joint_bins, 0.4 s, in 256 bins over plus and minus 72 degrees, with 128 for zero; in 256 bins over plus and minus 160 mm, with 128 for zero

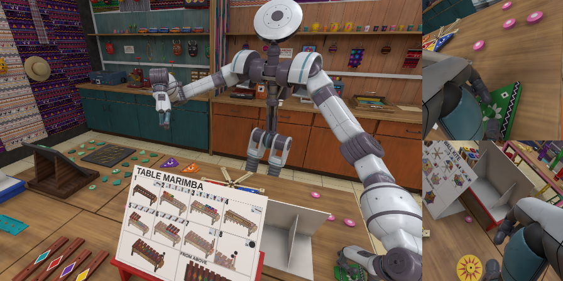R joints 61 48 -37 108 75 -80 -6, 663 -200 1157, 0 0 -100, 64 77 0, 16, tips 24 33 133, 26 83 135, 9 54 93. L joints 52 46 -30 35 76 -108 -142, 571 654 804, -1 1 -100, 50 87 0, 16, tips 24 -33 133, 26 -84 135, 9 -54 93. Torso joints 560. Base. Camera 1234 590 1536, -68 -60 -43, -66 75 1

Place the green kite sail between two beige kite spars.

128 128 128 128 128 128 128 35 128 128 128 128 128 128 128 128 128 128 128 128 128 128 128 128 16 128 124 128 128 135 128 128 128 128 128 128 128 128
